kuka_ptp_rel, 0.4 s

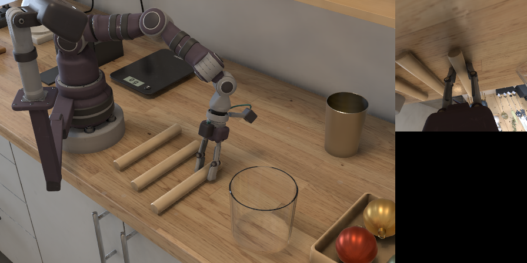R joints 11 74 -42 58 -41 53 -38, 268 -184 21, -22 -21 -95, 70 -71 -1, 23. Camera 236 -1083 738, 2 82 -57, 100 -4 -3

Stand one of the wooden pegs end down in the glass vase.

PTP_REL {A1 -0.61, A2 -2.46, A3 -0.77, A4 1.74, A5 -0.77, A6 0.58, A7 -0.13}
GRIP(1.1)
